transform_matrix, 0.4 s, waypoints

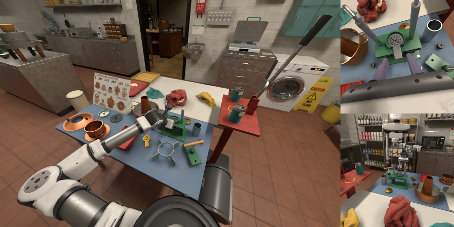R 740 81 167, 64 -20 -74, -30 -95 0, 50. Base. Head 7 41. Camera 254 10 675, 75 9 -66, 12 -99 0
matrix: 0.711 -0.298 0.637 0.740 -0.221 -0.955 -0.199 0.081 0.667 0.001 -0.745 0.167; gripper: 0.050
base: 0.000 0.000 0.000
head: 0.123 0.715

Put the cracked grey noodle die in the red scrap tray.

matrix: 0.712 -0.297 0.637 0.742 -0.222 -0.955 -0.197 0.079 0.667 -0.001 -0.745 0.164
